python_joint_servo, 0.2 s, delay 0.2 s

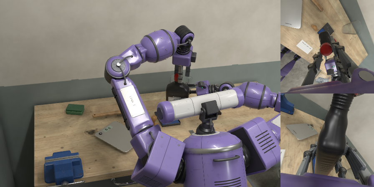R joints 74 94 -37 123 -67 22 -39, 606 -95 1108, 50 79 -35, 86 -40 33, 55. L joints 154 52 -80 91 -68 89 135, 559 -76 1251, 28 -16 -95, 82 -48 33, 37. Torso joints 377. Camera -751 514 1991, 82 -24 -51, -26 -96 4
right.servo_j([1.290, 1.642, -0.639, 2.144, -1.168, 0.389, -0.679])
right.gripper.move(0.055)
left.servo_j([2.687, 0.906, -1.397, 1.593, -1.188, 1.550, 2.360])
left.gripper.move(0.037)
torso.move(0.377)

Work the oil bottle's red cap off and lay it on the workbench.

right.servo_j([1.280, 1.644, -0.631, 2.146, -1.157, 0.379, -0.693])
right.gripper.move(0.049)
left.servo_j([2.696, 1.019, -1.343, 1.691, -1.117, 1.623, 2.256])
left.gripper.move(0.029)
